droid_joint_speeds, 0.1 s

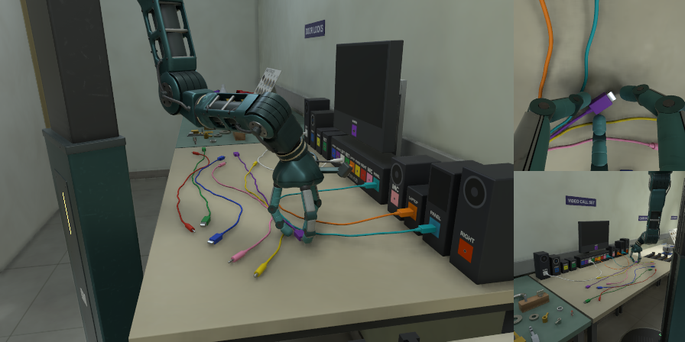R joints 84 7 85 36 -86 87, 175 -361 868, -5 -13 -99, -99 -10 7, 39, tips 0 -22 153, 34 19 153, -20 12 153. Torso joints 824. Base. Camera -306 -850 1210, 58 75 -30, 79 -62 -3

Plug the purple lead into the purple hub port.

[-0.02, -0.10, 0.13, 0.04, -0.02, 0.04, 0.73, 0.000, 0.000, 0.000, 0.000, 0.000, 0.000, 0.000, 0.000, 0.000, 0.000, 0.000, 0.000, 0.00]
